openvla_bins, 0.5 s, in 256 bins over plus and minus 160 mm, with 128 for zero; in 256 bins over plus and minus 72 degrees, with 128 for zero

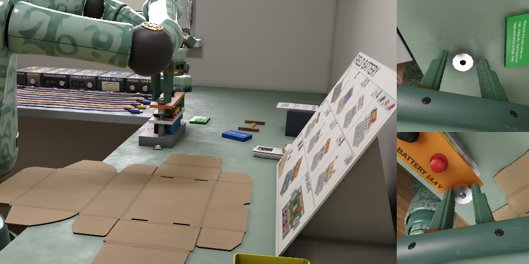R -89 -85 1165, -3 97 26, 80 18 -57, 25. L -79 -55 1458, -3 97 26, 81 17 -57, 44. Base. Camera 352, 3 -96 -26

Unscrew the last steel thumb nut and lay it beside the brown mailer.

128 129 128 130 71 113 0 129 101 121 128 128 128 102 128 128 128
